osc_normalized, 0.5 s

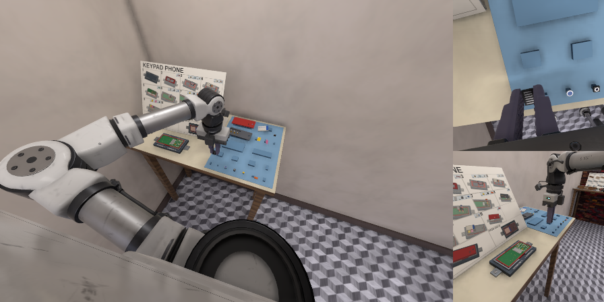R 615 172 59, 0 0 -100, -4 -100 0, 13. Camera 244 21 531, 62 17 -77, 27 -96 0

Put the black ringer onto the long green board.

[0.083, 0.708, 0.002, -0.006, 0.003, -0.049, 0.80]
